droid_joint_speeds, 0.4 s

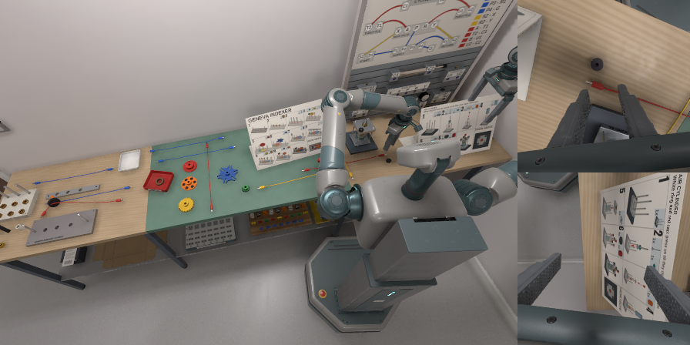R joints 141 65 -112 99 -65 111 -56, 487 -465 345, 0 0 -100, 100 1 0, 128. L joints 108 -4 -102 92 -72 78 -50, 500 -154 116, 0 1 -100, -62 78 1, 44. Torso joints 603. Base. Camera -381 449 1192, 58 6 -82, -1 -100 -8

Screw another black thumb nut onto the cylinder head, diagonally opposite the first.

[0.00, 0.00, 0.00, 0.00, 0.00, 0.00, 0.00, 0.00, -0.07, -0.09, -0.08, -0.01, -0.07, -0.09, 0.36, 0.66, 0.000, 0.000, 0.000, 0.000]
